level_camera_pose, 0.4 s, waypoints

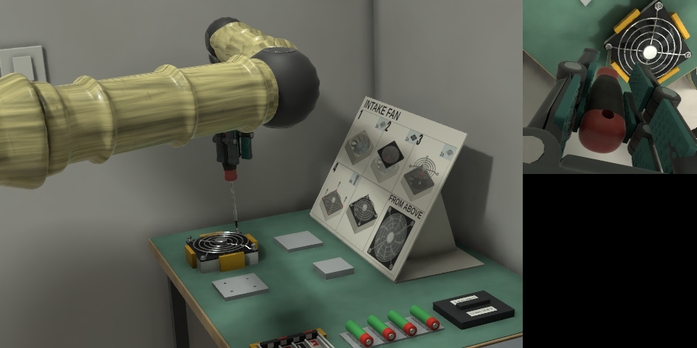R -81 424 1617, -1 100 0, -59 0 -81, 31. Base. Camera 631, -2 28 96, 100 6 0
R480606654499600500441500419031 B500500500

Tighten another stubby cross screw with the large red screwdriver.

R480606655500600500508500400000
